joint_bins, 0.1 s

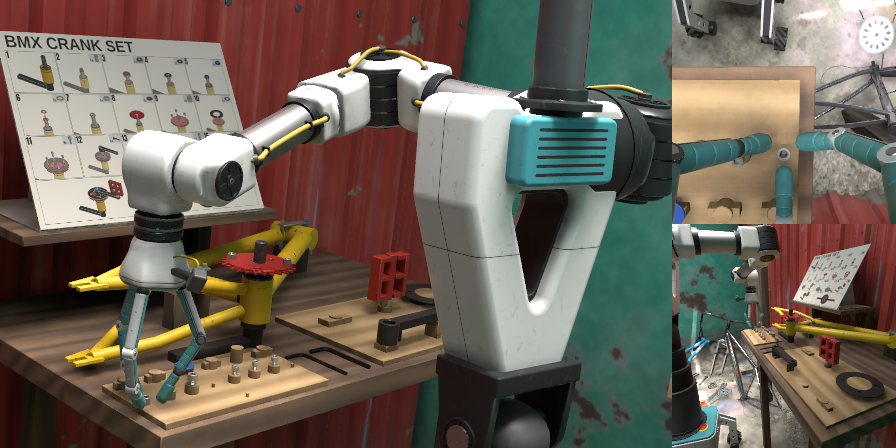R joints 98 -6 -105 106 90 -74 43, 389 222 23, 0 0 -100, 37 93 0, 24, tips 0 -18 199, 16 9 199, -16 9 199. Torso joints 308. Base. Camera -675 800 531, 76 -61 -22, -60 -79 11

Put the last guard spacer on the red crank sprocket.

128 128 128 128 128 128 128 23 128 130 128 126 127 128 130 127 128 128 128 128 128
